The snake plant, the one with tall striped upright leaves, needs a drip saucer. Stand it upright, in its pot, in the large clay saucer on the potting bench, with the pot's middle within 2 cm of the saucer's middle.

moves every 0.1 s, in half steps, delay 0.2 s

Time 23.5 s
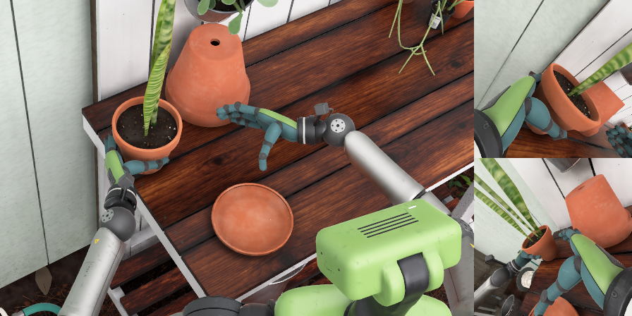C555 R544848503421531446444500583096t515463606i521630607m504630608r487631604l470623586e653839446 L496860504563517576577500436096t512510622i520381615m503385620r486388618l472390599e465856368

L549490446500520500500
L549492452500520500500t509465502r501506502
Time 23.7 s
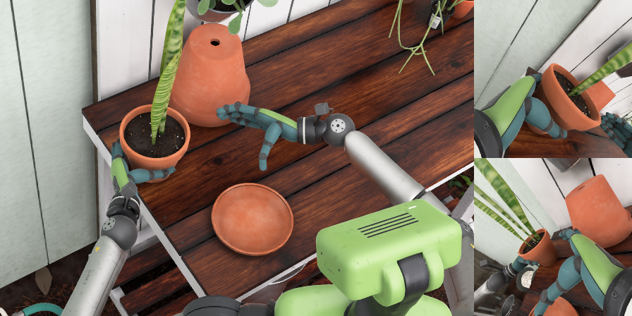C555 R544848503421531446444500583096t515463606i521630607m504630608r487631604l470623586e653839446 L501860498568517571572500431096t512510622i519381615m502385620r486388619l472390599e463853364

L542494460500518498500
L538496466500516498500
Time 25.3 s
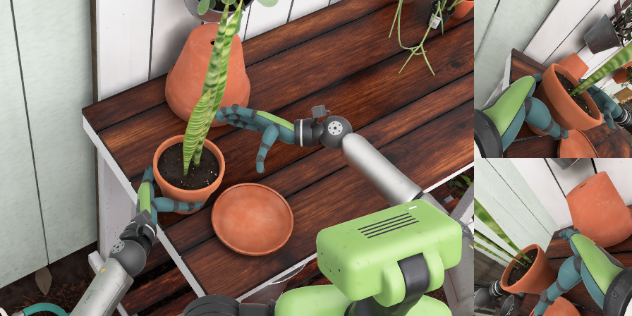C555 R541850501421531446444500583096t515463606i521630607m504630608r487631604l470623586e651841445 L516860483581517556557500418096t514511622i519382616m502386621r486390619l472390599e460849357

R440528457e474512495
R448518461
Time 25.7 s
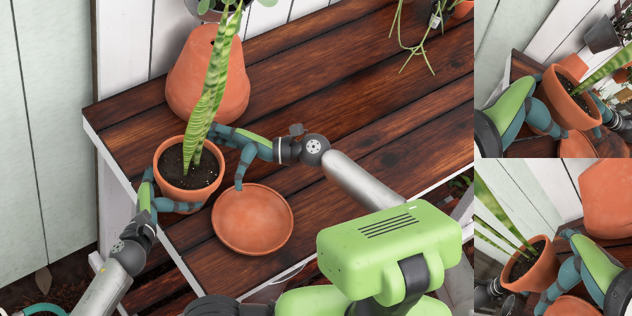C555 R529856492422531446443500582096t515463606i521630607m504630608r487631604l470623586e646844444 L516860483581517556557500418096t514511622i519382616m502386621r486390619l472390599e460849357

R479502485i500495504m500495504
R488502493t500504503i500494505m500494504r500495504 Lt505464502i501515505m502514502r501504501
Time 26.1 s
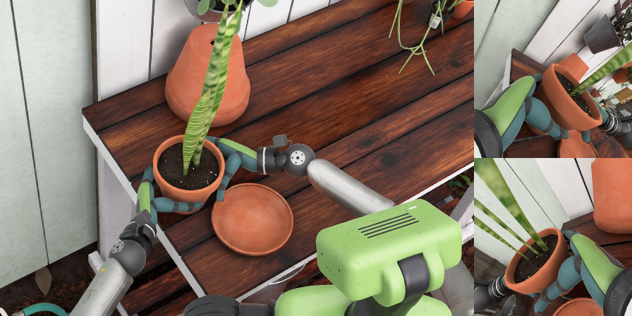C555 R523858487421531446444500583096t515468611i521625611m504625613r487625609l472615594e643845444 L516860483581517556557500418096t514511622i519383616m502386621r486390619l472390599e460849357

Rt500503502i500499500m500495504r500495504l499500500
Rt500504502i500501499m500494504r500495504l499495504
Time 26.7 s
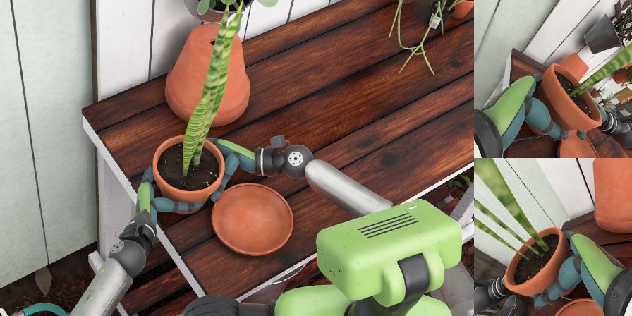C555 R523858487421531446444500583096t515475615i521622614m504615620r487616617l472608600e643845444 L516860483581517556557500418096t513511622i519383616m503386621r486390619l472390599e460849357

Rt500504502m500496503r500494503l500497502
Rt500504502m500500499
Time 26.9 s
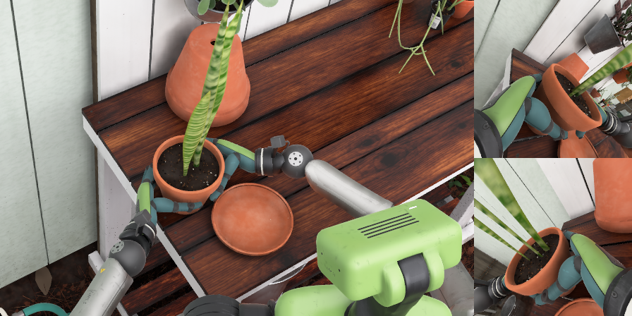C555 R523858487421531446444500583096t515478617i521622613m504612622r488612619l472604602e643845443 L516860483581517556557500418096t513511622i519383616m503386621r486390619l472390599e460849357

R500498498t500502502m500500499r500495502l500499500
Rt501512504i500493503m500493501r500503499l500506496
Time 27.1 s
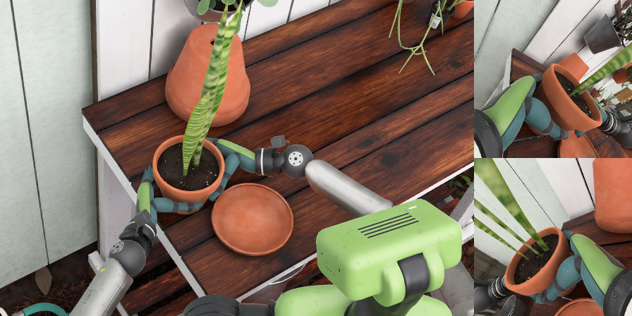C555 R523858488421531447444500583096t515480618i521622613m504611623r488609621l472602603e643845443 L516860483581517556557500418096t514511622i519383616m503386621r486390619l472390599e460848357

Rt501526506i500487506m500487503
Rt502537505i499482507m500485503
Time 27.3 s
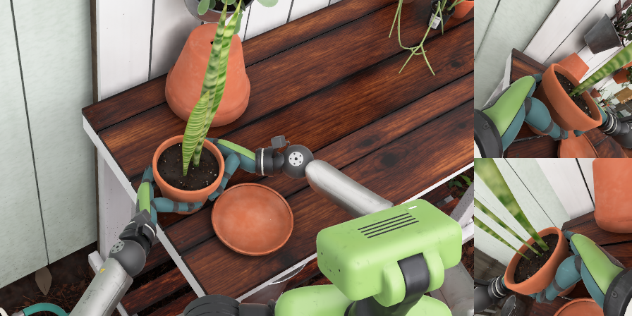C555 R523858487421531446444500583096t514480619i521622614m504612622r488607621l472601604e643845443 L516860483581517556557500418096t514511622i519383616m503386621r486390619l472390599e460848357

Ri500487505m500484503
Rt502537504i500486505m500481503r500493502l500499501
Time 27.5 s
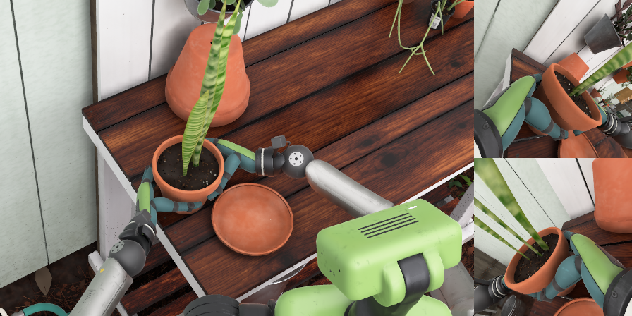C555 R523858487421531446444500583096t514484620i521616616m504611623r488610620l472607600e643845443 L516860483581517556557500418096t514511622i519383616m503386621r486390619l472390599e460848357

Rt503536504
hold
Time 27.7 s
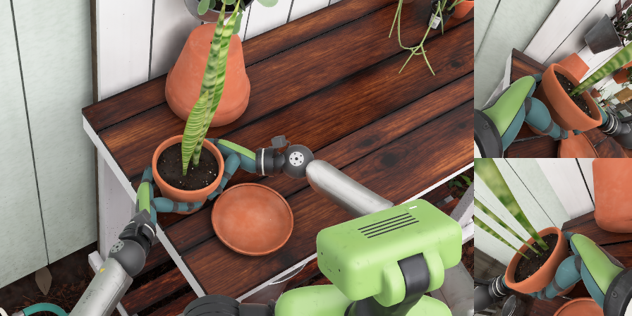C555 R523858487422531446443500582096t514485621i520616616m504611623r488609620l472608600e644845443 L516860483581517556557500418096t514511622i519383616m503386621r486390619l472390599e460848357

Rm501480503r500502499
Lr500505502
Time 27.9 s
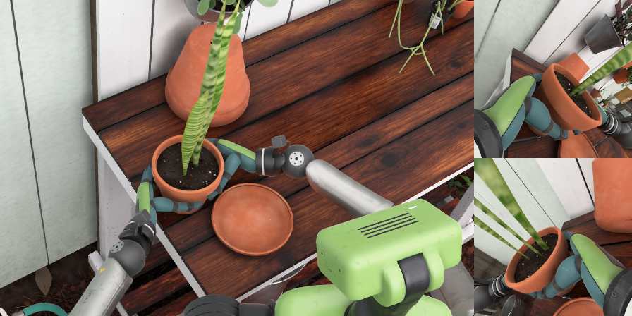C555 R523858487422531446443500582096t514485621i520616616m504612623r487608621l472607601e644845443 L516860483581517556557500418096t514511622i519383616m503386621r486390619l472390599e460848357

R496490500r500496501 L502490500
R496480500 L504480498
R498468498 L506468498t506465503r500502501
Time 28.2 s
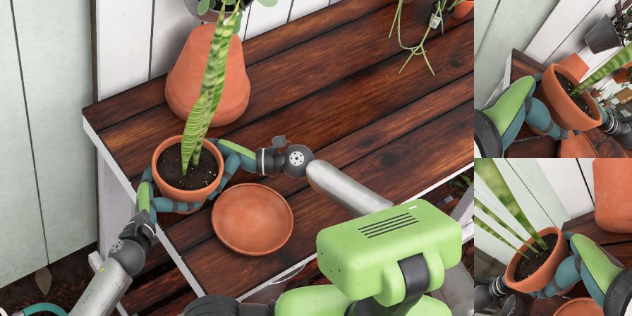C555 R523858487422531446443500582096t514486622i520616616m504612624r487608620l472607601e643845444 L516860483581517556557500418096t513511622i519383616m503386621r486390619l472390599e460848357

R502460498t503534503m500478503 L508460498
R508450498500502500500r500502500 L514450499500502500500
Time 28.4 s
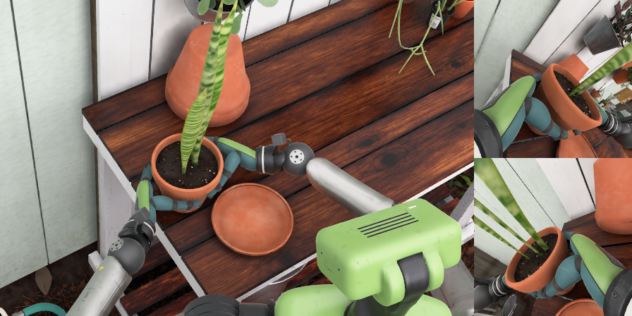C555 R523855487422531446443500582096t514486622i520616616m504612624r487607621l472607601e644844444 L516857483581517556557500418096t513511622i519383616m503386621r486390619l472390599e458846357

R520446497500504500500e535466518 L526446499500504500500i502514506r500501500e479472523
R546460494500508500500r501495502e562472509 L552458499502506500500e490492530
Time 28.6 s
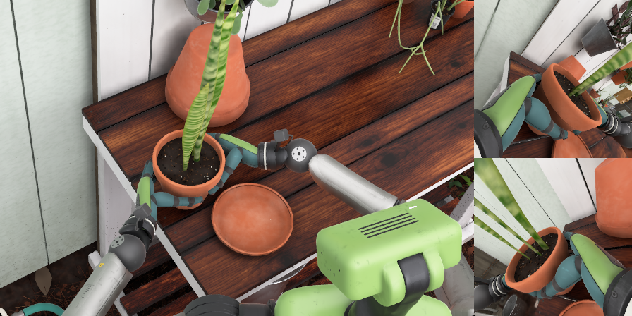C555 R524850487422531446443500582096t514486622i520616616m503612624r487608621l472607601e646841446 L516852483582517555556499417096t513511622i519383616m503386621r486389619l472390599e456843359

R571478492500510500500t503533503r501496501e582484496 L574478496502508500500e504514534
R583490484500510502500r500499500e595490487 L587488488502510502500m501515503r500504501e512526535
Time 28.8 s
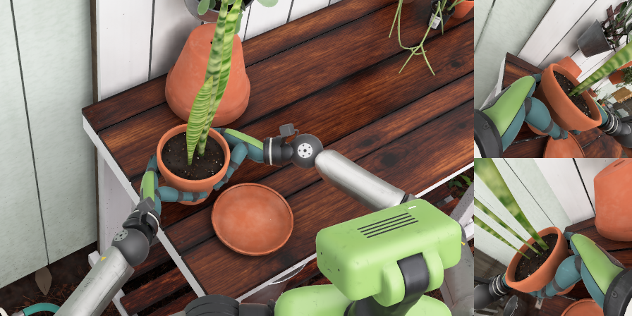C555 R529846487421531448445501584096t513486622i520616616m503612624r487609621l472607601e653838447 L521848483583517554554499416096t513511622i519382616m503386621r486389619l472390599e455842362

R585494474500512502500 L589492481502510502500e517530529
R584496464500512500500t504533503m501477503r500498501 L588494470502512500500e519530521
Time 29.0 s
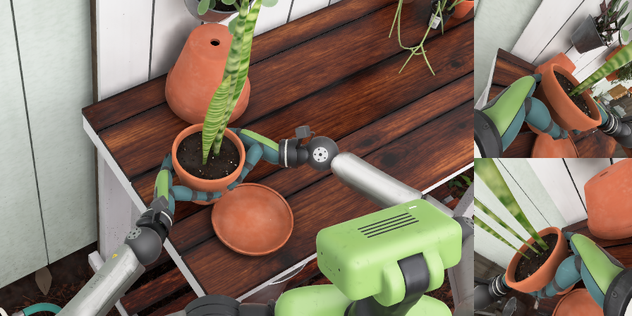C555 R538845486419531451448500586096t513486622i520616616m503612624r487608621l472607601e663837445 L530847482585517551551499414096t513511622i519382616m502386621r486389619l472390599e456844365

R578494460500510500500r500496501 L582494466500512500500e519528515
R564496459500510500500 L570494464500510500500e518526509
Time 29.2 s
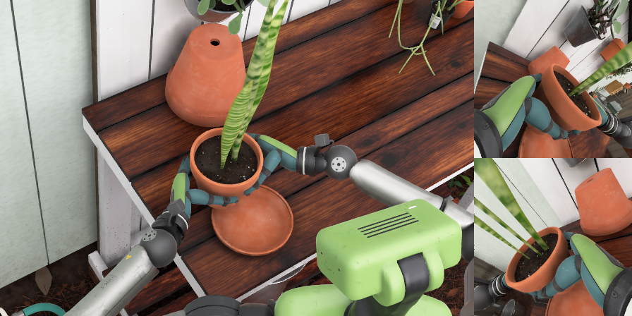C555 R547845483417531455452500588096t513486622i520616616m503612624r487609621l472607601e674835442 L539847479587517547548500412096t513511622i519382616m502386621r486389619l472390599e458847367

R552496463500508500500t504532503r500498500 L556494467502508500500e516520505
R536494470500506500500 L541494472502506500500e512514503
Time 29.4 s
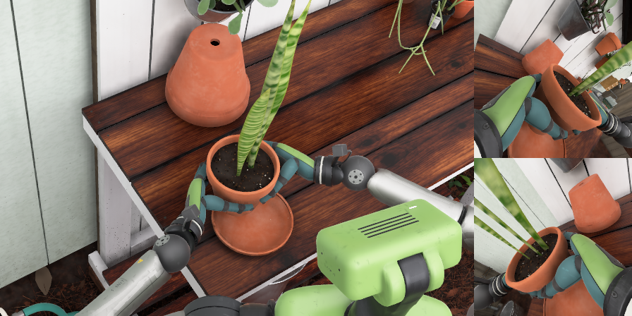C555 R555846479415531458456500590096t514486622i520616616m504612624r487608621l472607601e683832439 L547847475588517544544499410096t513511622i519382616m502386621r486389619l472390599e460850368

R523496475i502486505r500496501 L531494478e510512501
R515496483500502502500 L521494485502502500500
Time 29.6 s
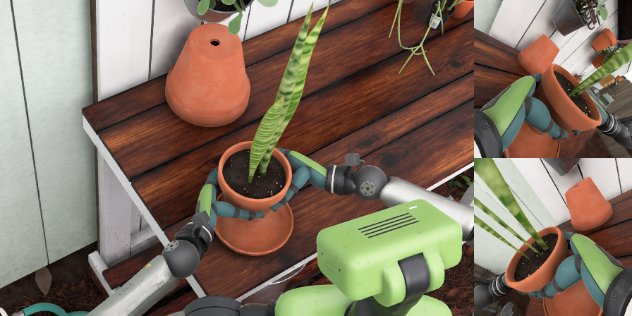C555 R559845475414531460458500591096t514486622i520616616m504612624r487608621l472607601e688830437 L551847472589517542542499409096t513511622i519382616m502386621r485389619l472390599e461852368

R509496488 L514494491502502500500
R502496494500502500500t503531503r500495502
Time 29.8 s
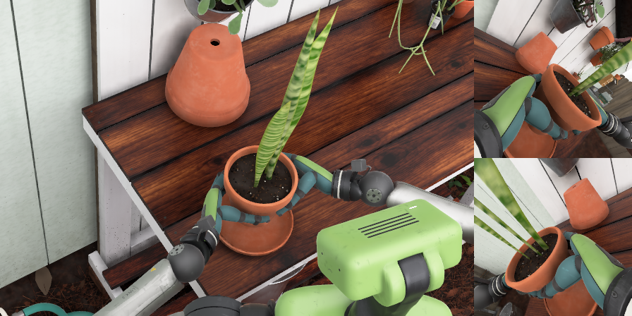C555 R561845474414531460458500591096t514486622i520616616m504612624r487608621l472607601e691829436 L553847470590517541542500409096t513511622i519382616m502386621r485390619l472390599e462852367

L506496496
hold
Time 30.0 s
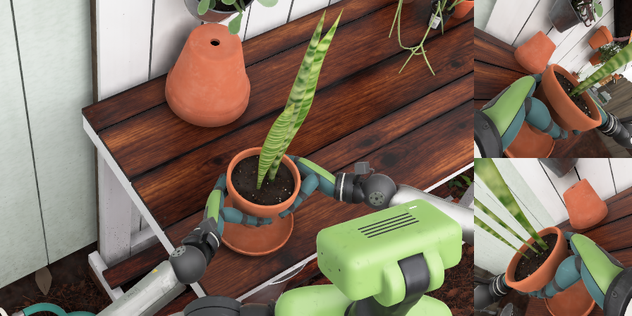C555 R562845473413531461459500591096t514486622i520616616m504612624r487608621l472607601e692829435 L554847470590517541541500409096t513511622i519382616m502386621r485390619l472390599e462853367

Rm500476502r500499500
hold
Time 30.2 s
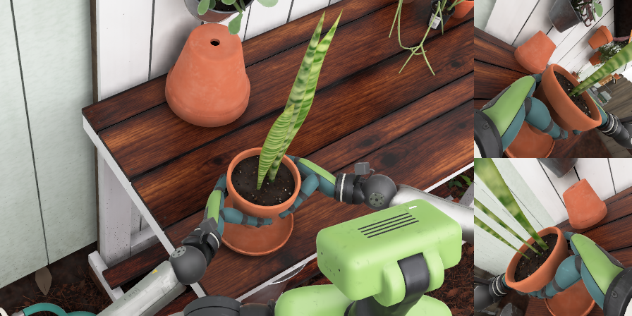C555 R562845473413531461459500591096t514486622i520616616m504612624r487608621l472607601e692828436 L554847470590517541541500409096t513511622i519382616m502386621r485390619l472390599e462853367

R496502500 L504500500
R496510500t504530503m500476503r500496501 L504508498i502514505r501504501
R496520498r500495502 L504518498
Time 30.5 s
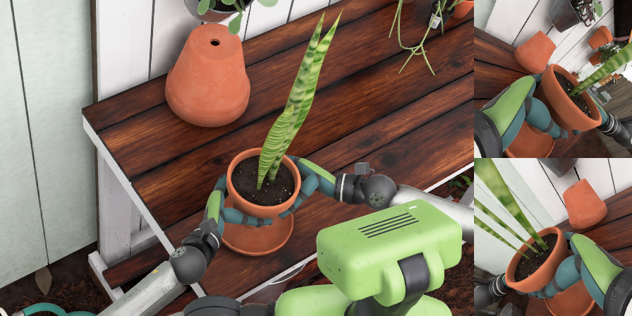C555 R562845473413531461459500591096t514486622i520616616m504612624r487608621l472607601e692829435 L554848470590517541541500409096t513511622i519382616m502386621r486390619l472390599e462853367

R496526498 L504526498
R496532500 L504530498
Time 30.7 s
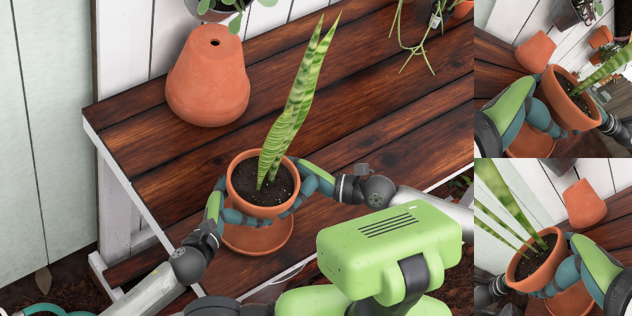C555 R562847473413531461459500591096t514486622i520616616m504612624r487608621l472607601e691830435 L553849470590516541541500409096t513511622i519382616m502386621r486390619l472390599e463854366

R496530500r500499500 L504528498
R496524498 L504522498
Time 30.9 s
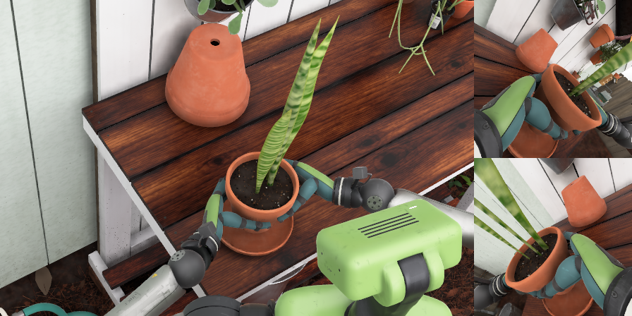C555 R562851473413531461459500591096t514486622i520616616m503612624r487607622l472607601e691833434 L553853469590516541541500409096t513511622i519382616m502386621r486390619l472390599e465856364

R496518500 L504516498
R496512500t503529503r500496501 L504510500
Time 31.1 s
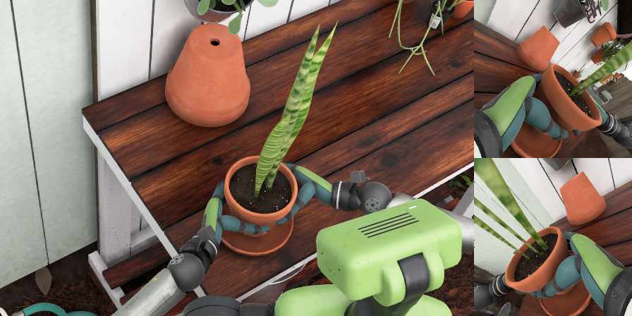C555 R562854473413531461459500591096t514486622i520616616m504612624r487608621l472607601e690836433 L553856469590517540541499409096t513511622i519382616m502386621r486390619l472390599e466857362

R496510500 L504506500
L504502498i502513505r500505502
